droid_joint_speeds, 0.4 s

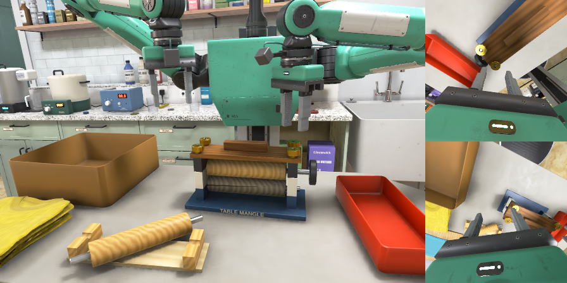R joints 139 39 -124 115 -56 78 32, 486 -183 238, -1 0 -100, -47 88 0, 65. L joints 100 32 -85 110 -78 97 -157, 507 93 185, 0 0 -100, -83 -56 0, 44. Torso joints 603. Base. Camera 1138 32 334, -94 -18 -29, -17 98 -5

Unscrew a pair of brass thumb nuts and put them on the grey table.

[-0.08, -0.25, -0.06, -0.15, 0.04, -0.16, 1.97, 0.51, 0.00, 0.00, 0.00, 0.00, 0.00, 0.00, 0.00, 0.60, 0.001, 0.000, 0.000, 0.000]
